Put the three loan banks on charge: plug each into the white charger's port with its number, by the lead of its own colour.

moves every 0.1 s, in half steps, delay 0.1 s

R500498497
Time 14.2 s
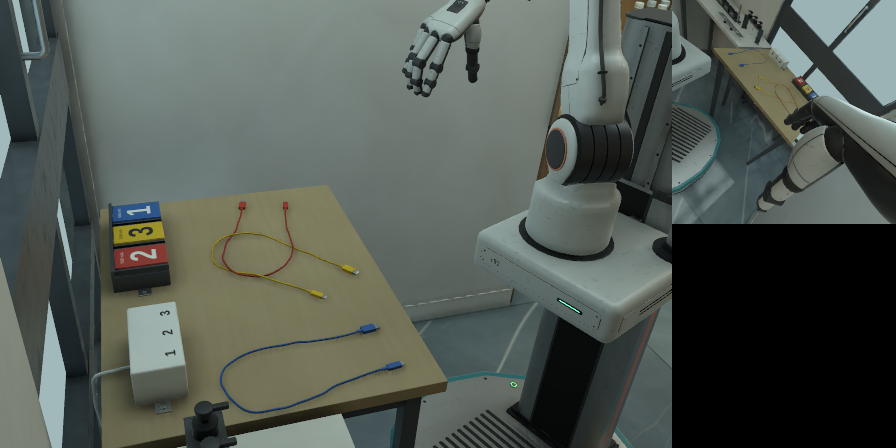C531 R572626615499600500421499438136t521485675i530648677m506649678r482650673l460647646e611535542

B500495500
B500484500
B500474500
B500473500
B500484500
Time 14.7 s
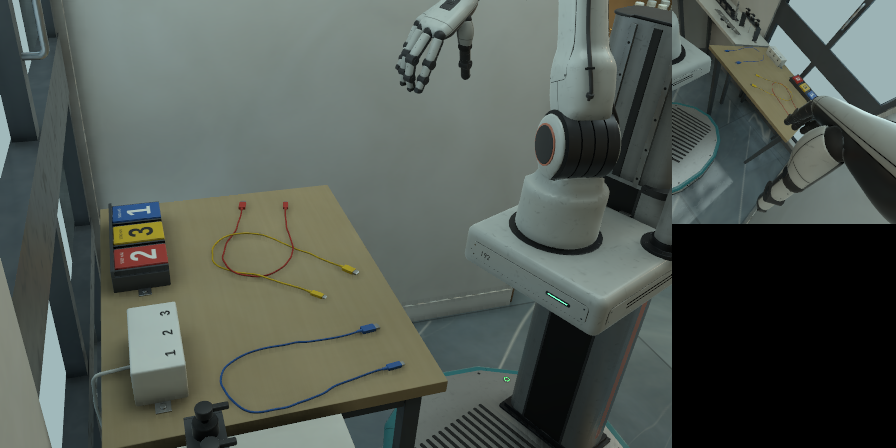C531 R568626621499600500421499438136t521485675i530648677m506649678r482650673l460647646e607535546

hold
hold
hold
hold
hold
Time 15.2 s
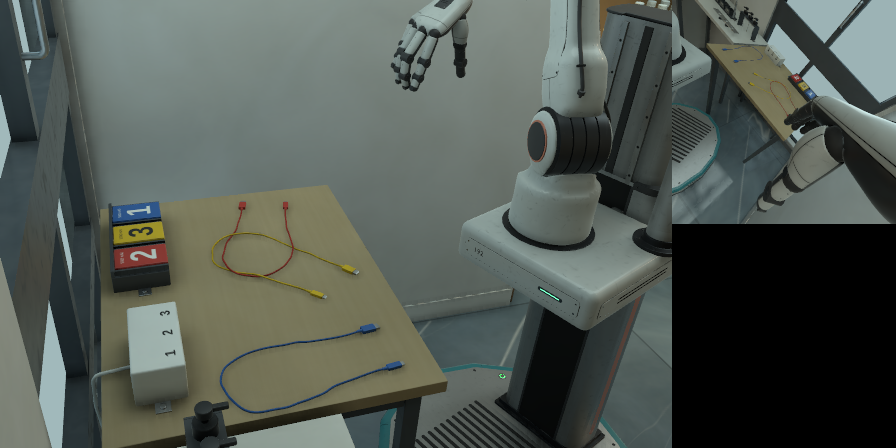C531 R566626623499600500421499438136t521485675i530648677m506649678r482650673l460647646e604535549

hold
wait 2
Ri498500500m500482499r500493501l500499500
Ri495500500m500444485r500461498l502479508
Ri493500499m502422452r502417467l507436502
Ri494500499m503439433r503421431l510414467
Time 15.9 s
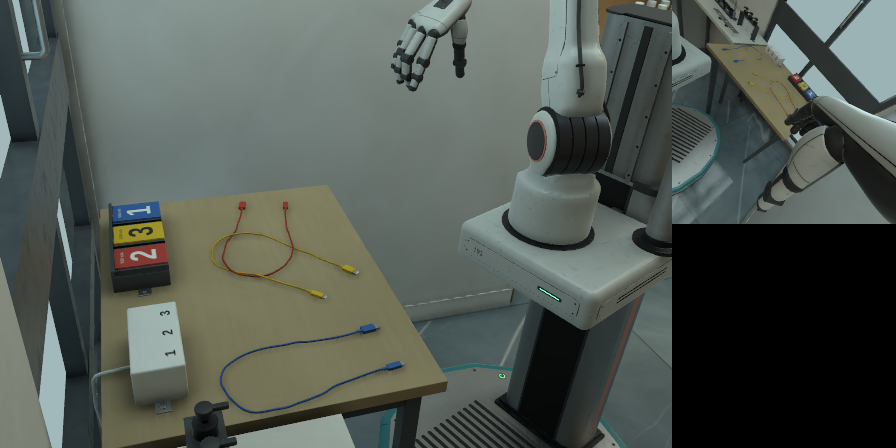C531 R566626623499600499421499438129t521485675i527648677m505622675r482635674l461640649e604535550

Rm503473449r502457428l506438435
Rm501495477r500492459l502478443
Rm500500494r501500488l501499475
Rm500500498r501500497l501500496
Rt500501500i500495501l501501496
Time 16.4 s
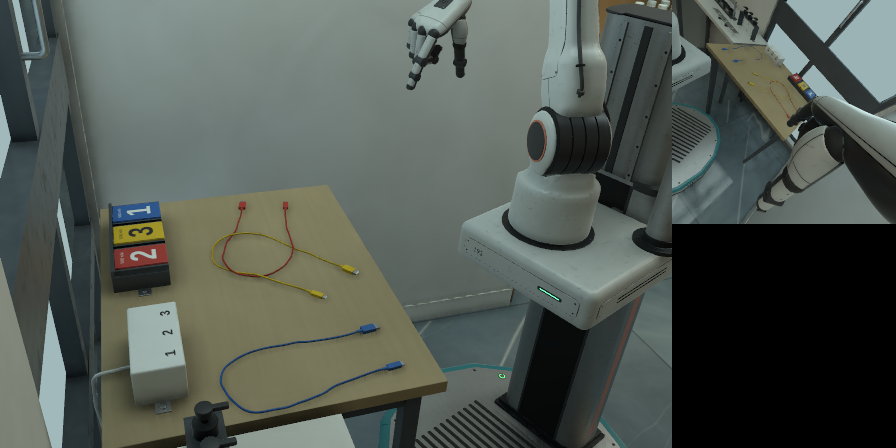C531 R566626623499600500421499438099t521484675i522648676m509562607r485557595l469555589e604535550

R495502490t500506501i500486502r500501499
R487506481498498499500t500511502i500482502
R480512468495496496500t500515501i500485501
R472518458495494496500t500513500i500488500
R464522446494494495500t500510500i500489500
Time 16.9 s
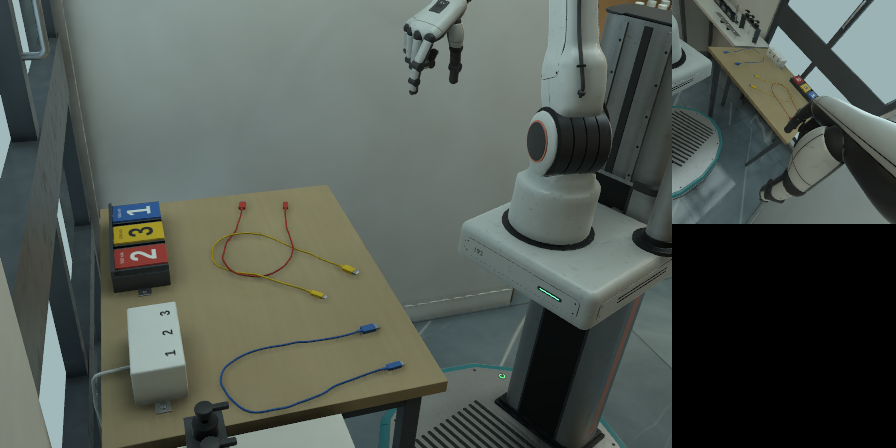C531 R563628618501600497423499437074t522499677i522627678m509562606r486557594l470556585e604535549

R456526437494492495500t500510500i500489500
R453532429492490494500t500512500i500488495
R450534423492490494500t500510500i500488488
R448532422492492494500t500509499i502488480
R447534421492492494500t500509495i502490485
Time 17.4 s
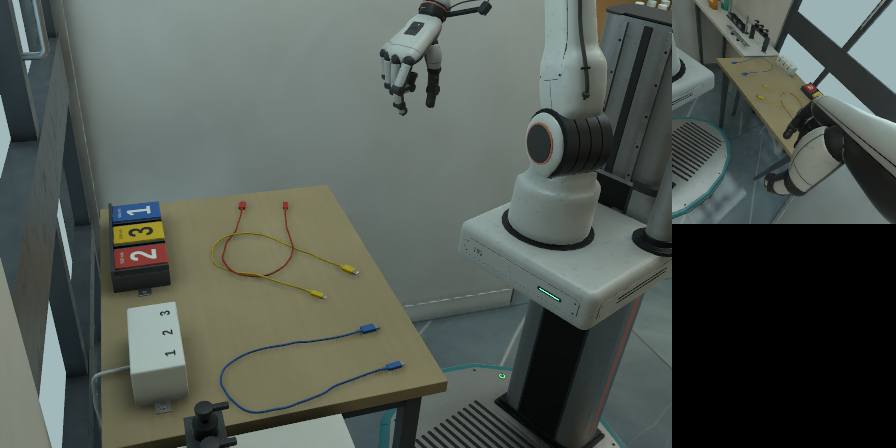C531 R551637600509599491428500431047t522515677i522606669m509562606r486557594l470556585e599533544

R448536422493490496500t500510487i502490492
R448536422493490496500t501510483i501490498
R449534420493492496500t501507485i501490499
R449534420493492496500t501509491i500494500
R448534422495492496500t501511496i500495500
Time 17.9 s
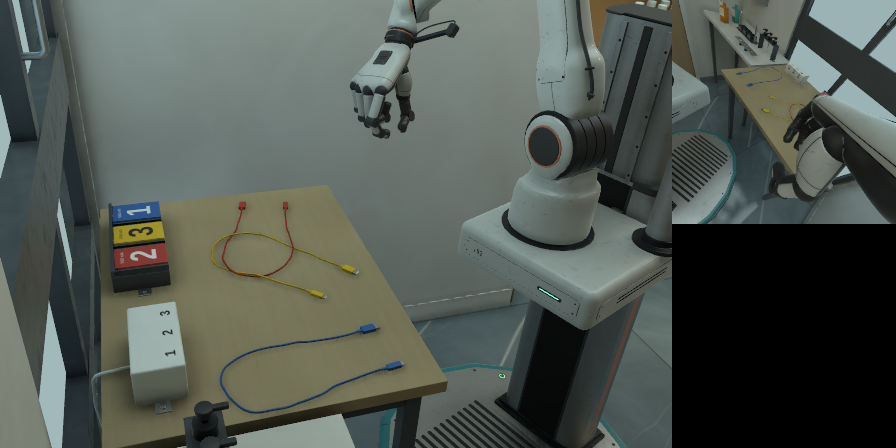C531 R537647578516598486435500424024t523531658i525590657m509562605r486557594l470556585e594533541

R448534422495492496500i500495500
R448536422494492498500t501506499
R448536422494492498500t501507500
R447536421496492499500t500499499i500498499
R450534423497494500500t500504498i501493497m500500498r500500497l501500498
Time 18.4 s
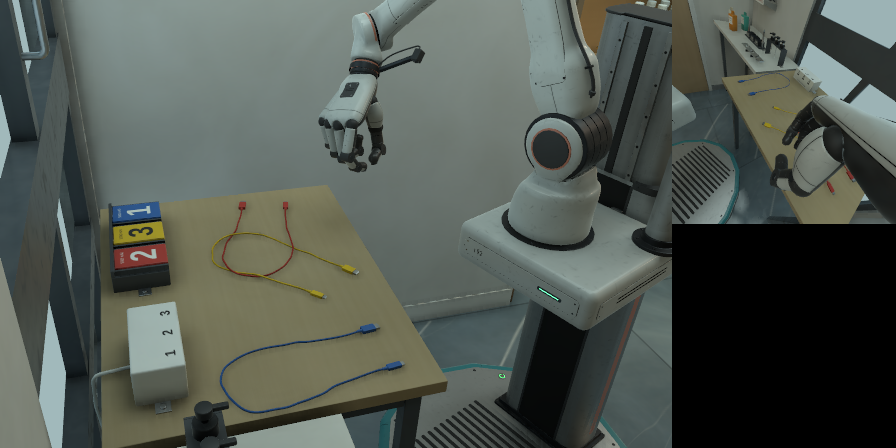C531 R524657557524596484441501419008t524544655i525585657m509562605r486557594l470556585e585535540

R450534423497494500500t500502500i500499500m500501500r500500499l501500500
R448536422498494499500t500505501m500500501r500500501
R448536422498494499500t500503500i500499500m500500501r500500501l500500501
R450534423497494500500t500502500i500501500m500500501
R448534422497496500500t500501500
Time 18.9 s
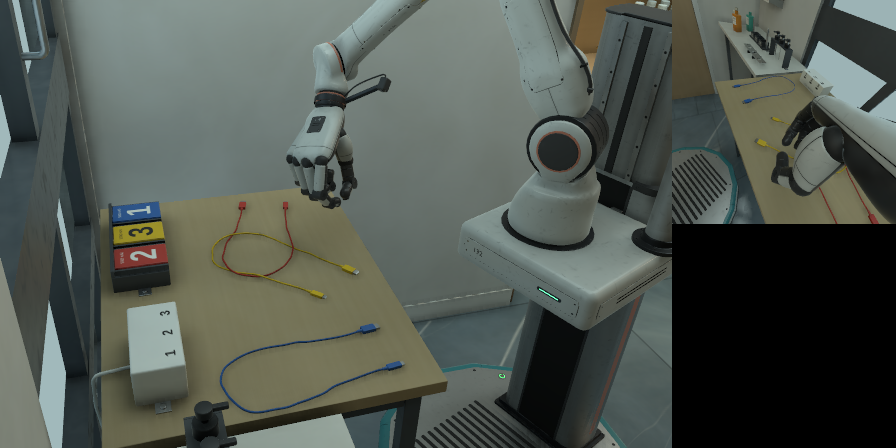C531 R510667536529594484447502415003t524548654i526583656m509561605r486557594l470556585e573539538

R448534422499496502500
R450536423500496503500
R451538427500496503500
R458538435
R463540445500500503500
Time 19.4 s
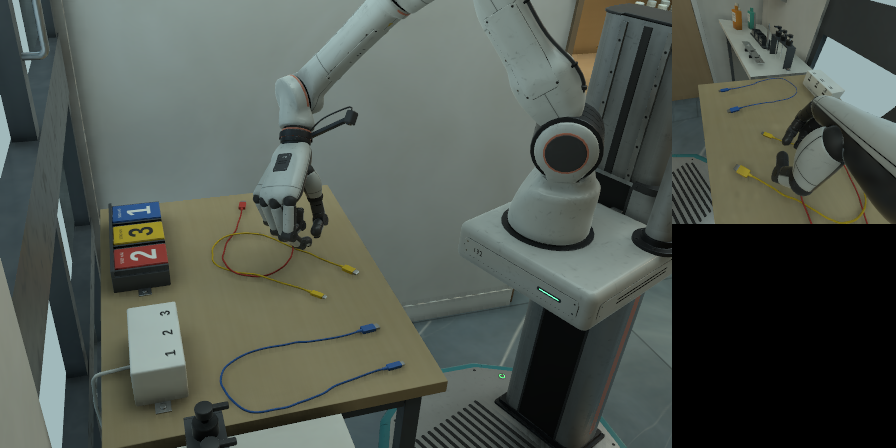C531 R497677516532594486452503412004t524548655i525585657m509562606r486557594l470556585e559545533

R472538458500498503500
R479536469
R487530478500500503500
R489522485
R495512490
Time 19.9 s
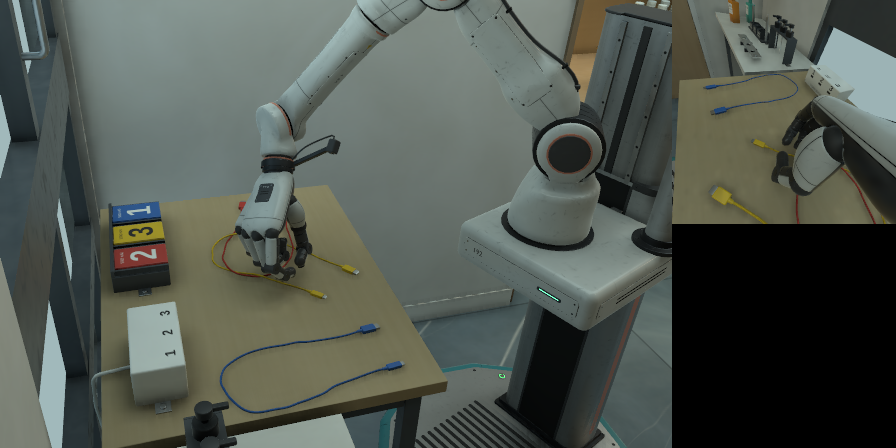C531 R491687506533594487453504412004t524548655i525585657m509562606r486557594l470556585e550552530

hold
hold
R502498501
hold
hold
hold
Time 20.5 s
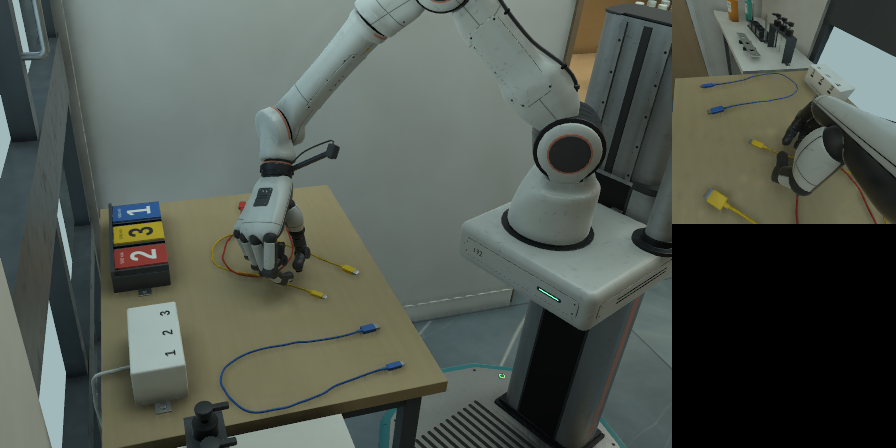C531 R490688505532594487453503412004t524548655i525585657m509562606r486557594l470556585e549553530

hold
R518506491
R530516483
R531520482
R522520487
R514520493
R507520498
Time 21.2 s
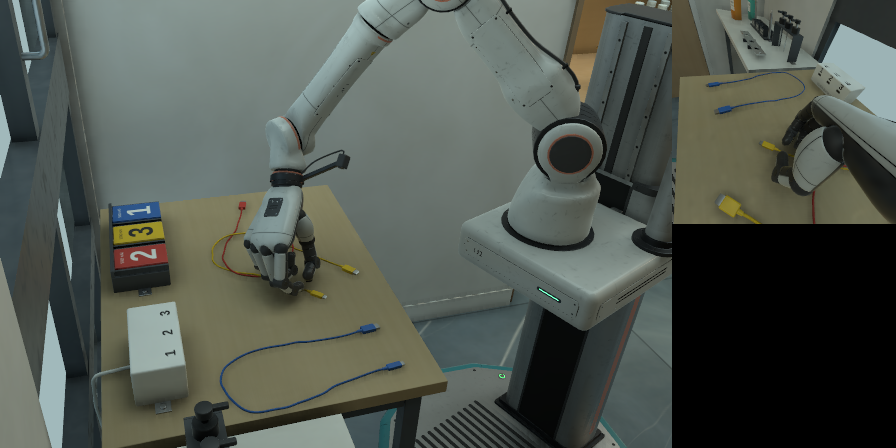C531 R495692502532594487453504412004t524548655i525585657m509562606r486557594l470556585e549552529

hold
R501502498
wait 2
Rt500505500i500496501
hold
Ri500496500
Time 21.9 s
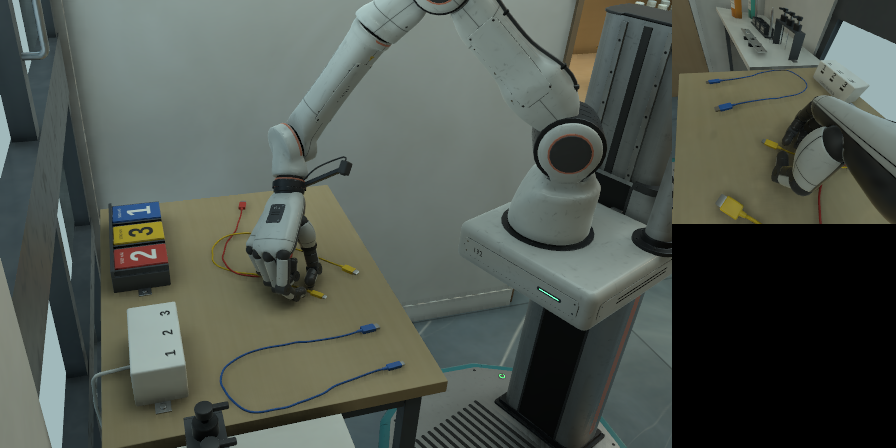C531 R496695502531594487453503412002t525549654i526583656m509562606r486557594l470556585e548554529

Rt500503500i501495500
Rt500503500
Rt500503500i501496500
Rt500503500i500496500
Rt500503500
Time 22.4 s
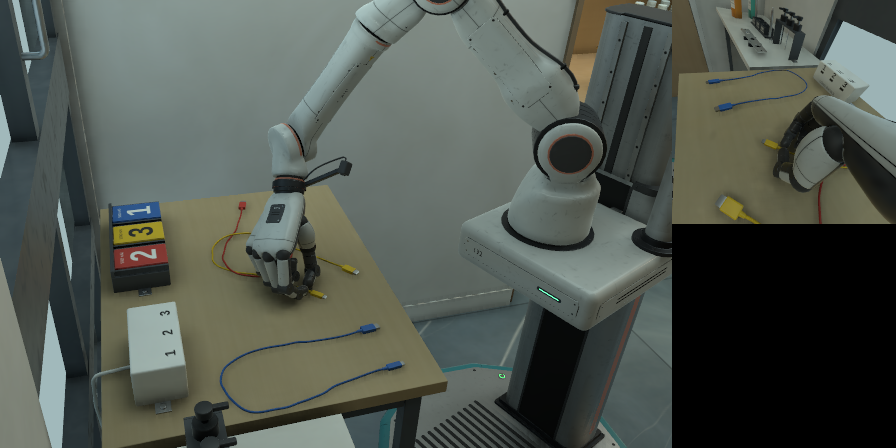C531 R496695502531594487453503412000t525556654i527577656m509562606r486557594l470556585e548554529

Rt500503500i500497500
Rt499500500i499500500
Rt500506497i501493496m500500498r500500498l500500498
Rt502513493i503487492m500499495r500500496l501500496
Rt503519490i504481489r500500496l501501496
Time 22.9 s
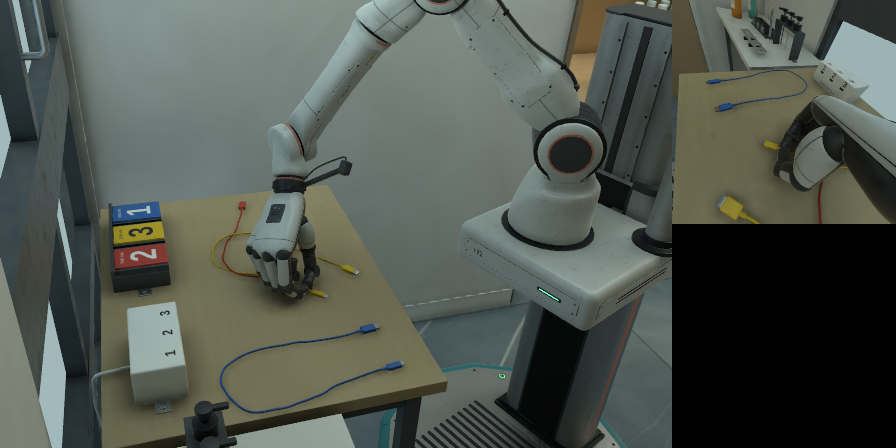C531 R496695502531594487453503412000t525557654i526575657m509562605r486557593l470556584e548554529

Ri502481488m500500495r500500496l501501496
Rm500500495r500500496l501501496
Rr500501496
R502502501m500500496r500501496l500501497
Rm500500496r500501496l500501497
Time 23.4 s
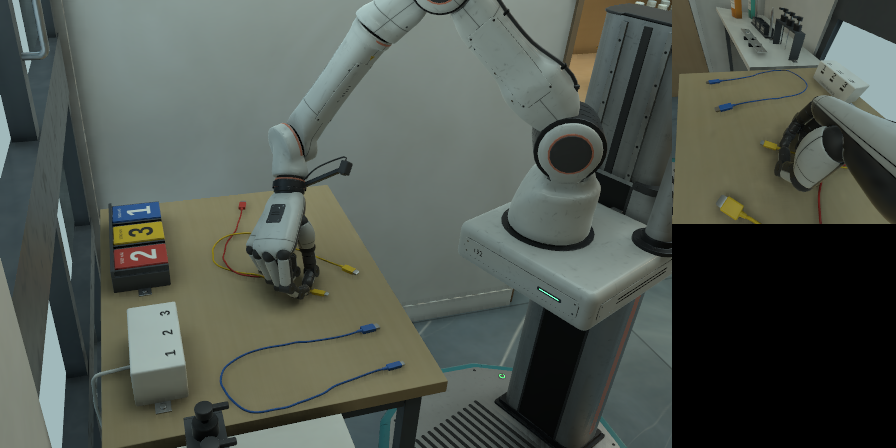C531 R496695502531594487453503412000t524557654i528575657m509561597r486557586l470557578e548553529

hold
R499492502500502500500m500501496r499501497l500501497
R496472505502504501500
R488450511506512500500t504517490i503482488m500501497r499502498l500501498
R478438520514528496500t503514492i502485490m500502498r500502498
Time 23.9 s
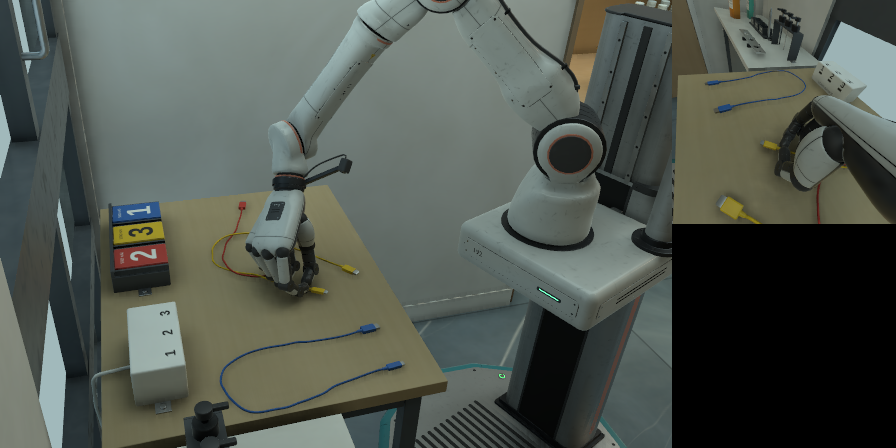C531 R495692502531594487452504413000t524558655i527575658m509562591r486558581l469559573e550552529

R471446525519540493500t504516491i503483489
R465460528523548491500t504518490i504482488r500502499
R464476530525550492500t504519489i504481487
R463486531525552495500
R463492531524552497500
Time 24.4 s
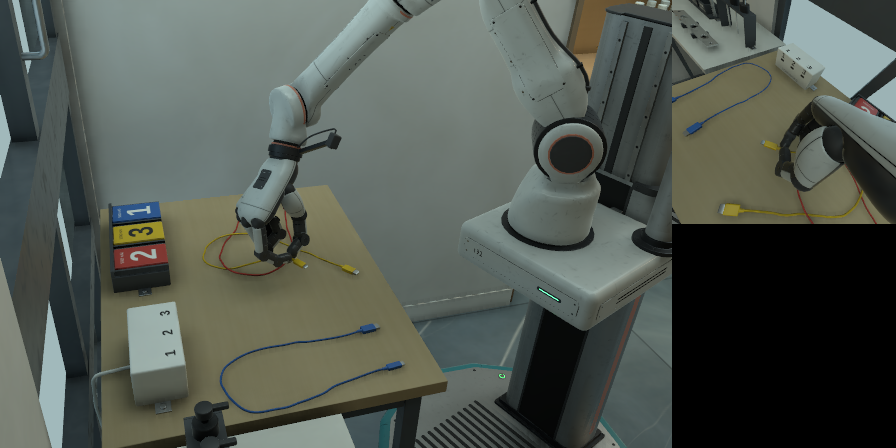C531 R487681510534594491424521438000t523558654i526575657m509564589r486561579l469559572e561543525

R464494530521548500500
R463494531519546503500
R464496530517546504500
R467498530515544504500
R468498528512542505500
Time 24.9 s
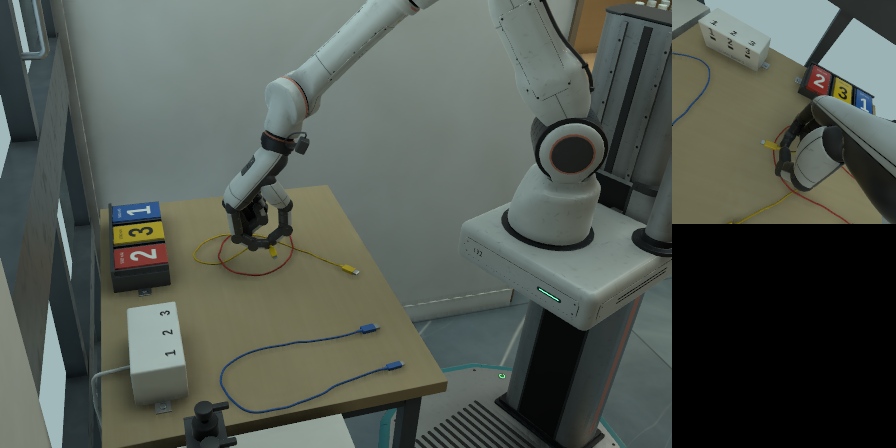C531 R477679518532594491406530484000t523558654i526575657m509564589r486561579l469559572e563541523

R468498528509542505500
R467498527507540504500
R467498527506542505500
R468500528505542504500
R470500529505542504500
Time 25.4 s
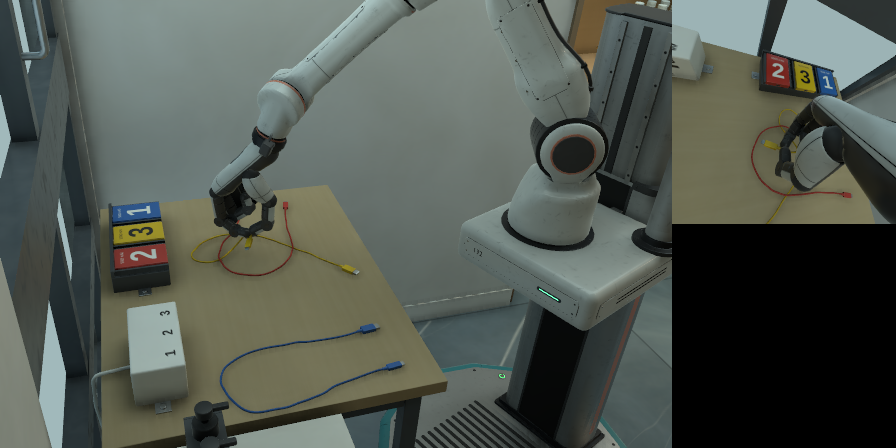C531 R467679526524596485407527524000t523558654i526575657m509564589r486561579l469559572e562542522

R467500530505544504500
R468500528505546504500
R468500528506548502500
R464500527507550504500
R464502524508552506500
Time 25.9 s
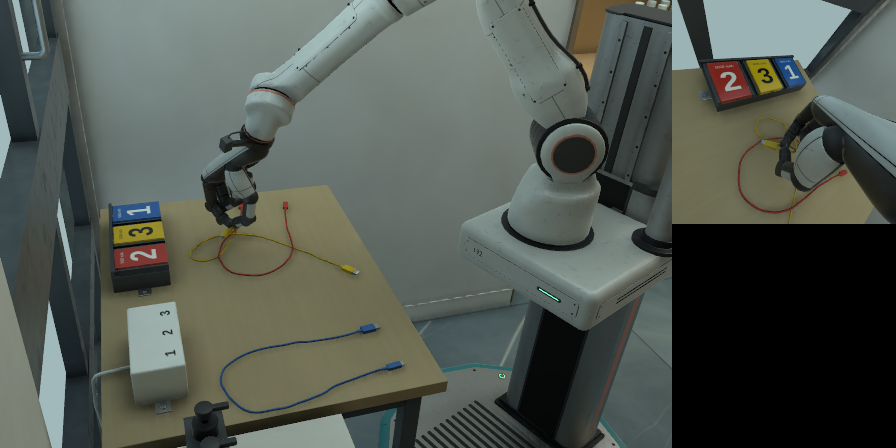C531 R458679534514597478425525562000t523558654i526575657m509564589r486561579l469559572e557545521

R462506520508554509500
R459508515511556512500
R455512509512552513500
R452514504513546516500
R453516500511534515500
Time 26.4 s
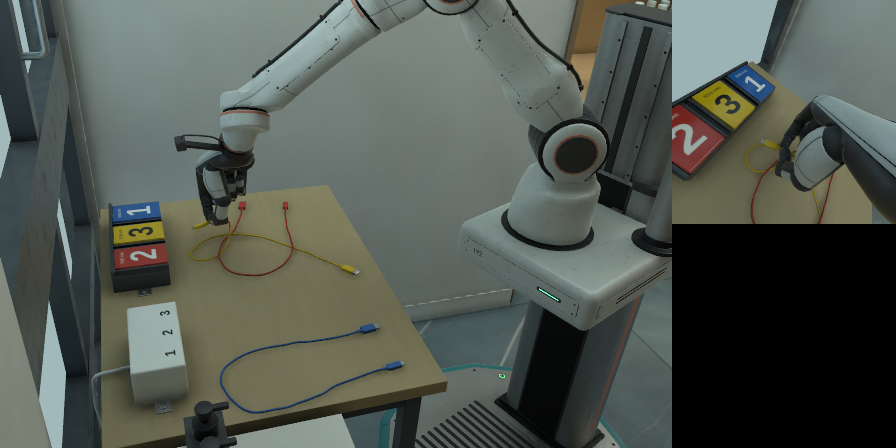C531 R446681539495598482463515592000t523558654i526575657m509564589r486561579l469559572e549552518

R460516495505516510500
R473512495502504507500
R488506498
hold
Rt504515492i503484490
